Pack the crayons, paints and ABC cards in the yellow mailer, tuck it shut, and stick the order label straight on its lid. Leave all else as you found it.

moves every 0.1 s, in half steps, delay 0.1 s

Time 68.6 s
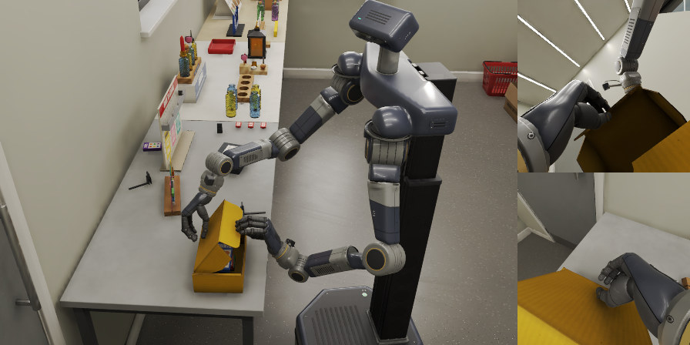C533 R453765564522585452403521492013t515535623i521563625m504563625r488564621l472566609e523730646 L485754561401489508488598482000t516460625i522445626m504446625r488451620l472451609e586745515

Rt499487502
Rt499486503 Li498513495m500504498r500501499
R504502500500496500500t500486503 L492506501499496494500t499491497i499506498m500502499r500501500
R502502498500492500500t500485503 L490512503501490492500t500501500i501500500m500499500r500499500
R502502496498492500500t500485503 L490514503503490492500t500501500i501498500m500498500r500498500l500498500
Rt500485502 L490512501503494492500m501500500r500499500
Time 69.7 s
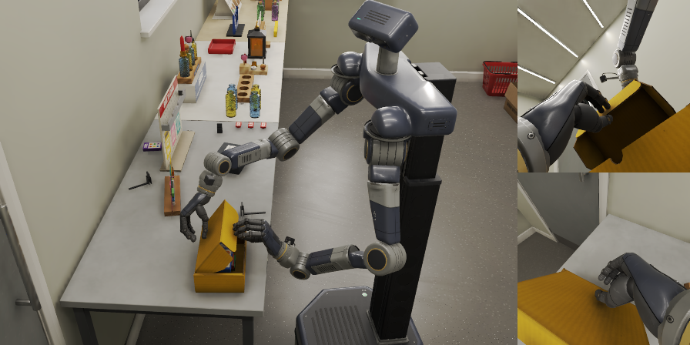C533 R453765563523585452403519488019t515529625i521563625m504563625r488564621l472566609e523730646 L484759562400500503499599488014t516467625i522438626m504438625r487444621l472443609e588747518

R512504501501500506500 L504510500507498471500t499505500i498493499m500491500r500493501l501494500e527490485
R512504501501498512500 L506512499507498469500t499505501i499496500m500490500r500490500l500492500e522486480
R514506501502498516500t500489501 L510512501509498467500t500503501i500499501r500494500l500493500e515478472
R518508498500500518500 L512512501509496467500t500503500i500501500m500495500r500495500l500494500e509476469
R518508498500500520500t499490501 L512514501507496465500i500502500m500503501e505476471
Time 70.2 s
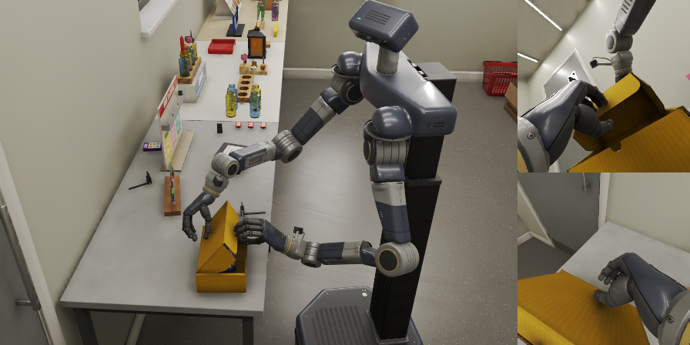C533 R454765564513587453401508487020t516529625i521563625m504563625r488564621l472566609e525734648 L486763562404527503527596496034t515476624i521429625m504424625r487431621l472429609e595743513

R518510498500500520500t499490501 L512514501503496468500t500501500m500505501e501476472
R516510498500500520500 L510514499501498470500m500506501e497478472
R516510498502500520500t498491501 L508516499499500472500e500482478
R516510498502500520500 L508516499500500474500m500502501e500482482
R514508499499500514500t498492502 L506510499500500480500i500498501e497486488
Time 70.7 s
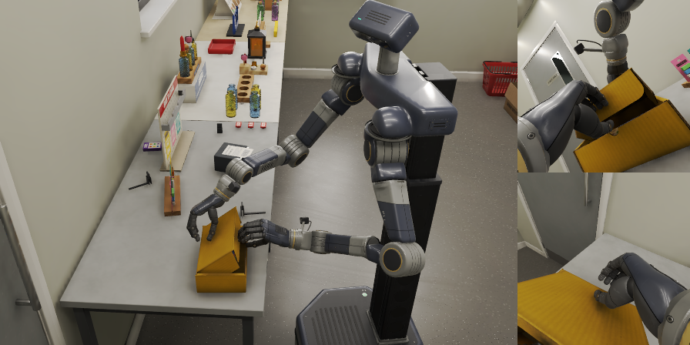C533 R457766563494588453402486488020t515528624i521563625m504563625r488564621l472566609e533741652 L490768562416554503554584498031t515477624i521431625m504430625r487430622l473427609e596736504

R508508499501500506500t498493502 L502504500e497494494
Li500497501e498500498
hold
Lm499499500
R508510499500498502500t499493501 L500504502500498496500
R516512498501494506500 L506508503499494494500
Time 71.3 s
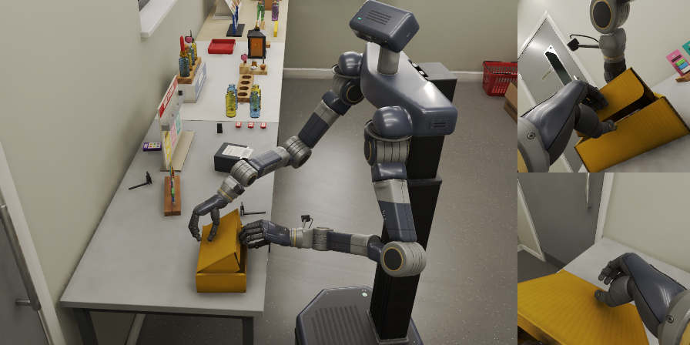C533 R457766563491588453402483488019t515529625i521563625m504563625r488564621l472566609e534743653 L491769562418557503557582498031t515477624i521431625m504431626r487430622l473427609e596735504

R518512498501496510500 L508510503499496490500i501496500m500499500
R516512500501498512500 L506512503499498488500e494496497
R512512499501498512500t500490501 L506514503499500488500e487492491
R510512499499500508500t500489501 L506514501499500488500m501499500e487492491
R512514501499500506500t500488501 L506516501499500486500i500497501e491494493
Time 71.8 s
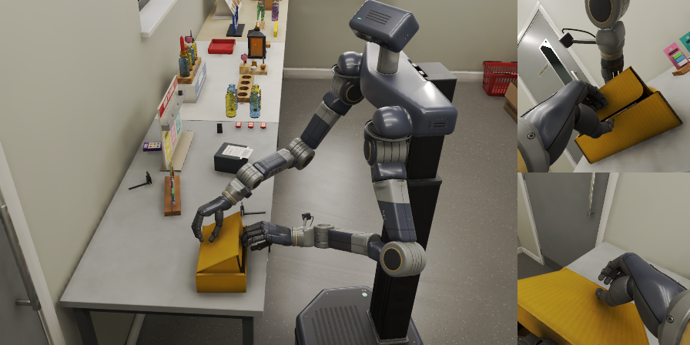C533 R459767563483587454405474485016t514533624i521563625m504563625r488564621l472566609e538746654 L493772562423564501564577500032t515477624i521430625m504430625r487430622l473427609e594734503

R512516501501500508500 L508520501498500484500
R510514499501500508500t500487502 L506518501499500486500
Rt500486502 Lm500498500
R508510499500500502500 L506496501501500492500
Rt500485503 L516484500500500482500i500499500m500497501
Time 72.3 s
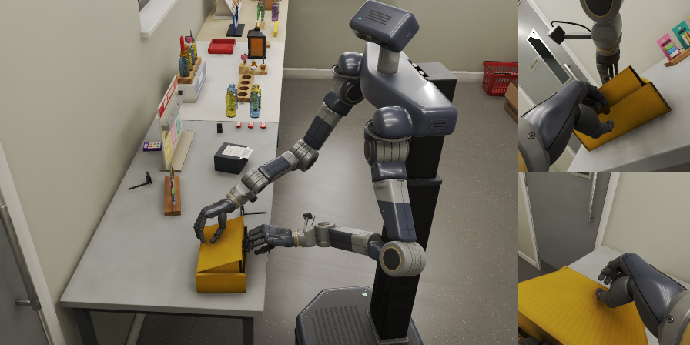C533 R460768563478586453406468485015t515533623i521563625m504563625r488564621l472566609e541747655 L495776562429570500570571500032t515477624i521428626m504432625r487430622l473427609e594733502

R508512499500500502500 L525474492500500476500i500499500m500497501
R510516501501500506500t499486503 L530468477500500476500i500501500
R512522501501500508500 L529464463500500478500i500502500m500501500
R510520501501500510500 L526464453500502482500m500501500
R508518499501498510500 L520470458499502488500
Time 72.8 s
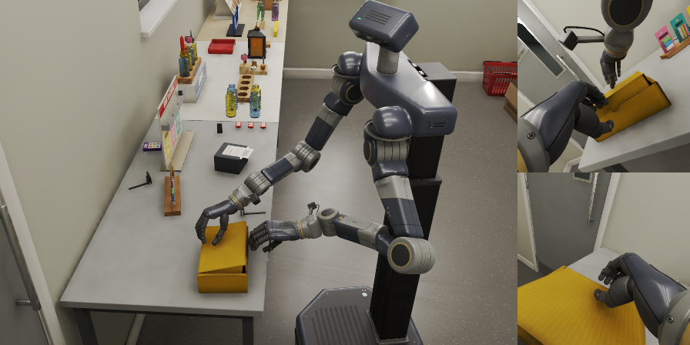C533 R461770563474584453408463486019t517529625i521563625m504563625r488564621l472566609e544749655 L502770557444583500583556500033t515477624i521428626m504429625r487430622l473427609e598724495

R510520501501498510500t498490501 L515478470499500492500
R508520501501500508500t497490501 L508486483499500494500
R506516501
R504516502500500502500t497490501
R502516502t497490501
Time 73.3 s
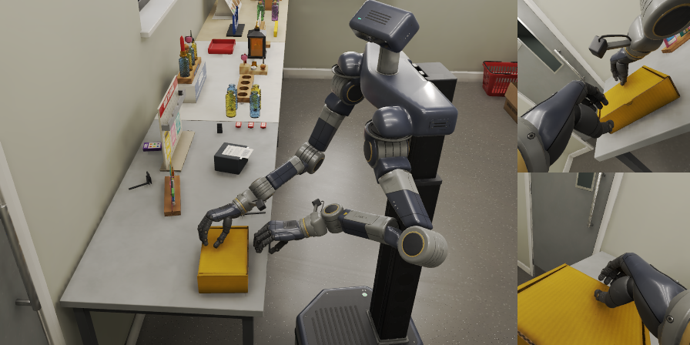C533 R462771563467582453411456485019t516530624i521563625m504563625r488564621l472566609e547750655 L505765550450587500587550499032t515477624i521429626m504429625r487430622l473427609e600712489

hold
hold
Rt497490502
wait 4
L500500498
hold
